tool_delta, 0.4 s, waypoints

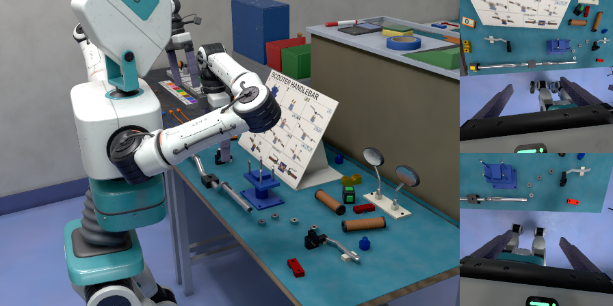R -63 612 1390, 0 100 0, 32 0 -95, 128. L -173 547 1796, 15 98 -14, 51 -20 -84, 128. Base. Camera 930, -2 41 91, 100 5 0

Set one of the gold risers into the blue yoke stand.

R501500500 L498482510483499493500
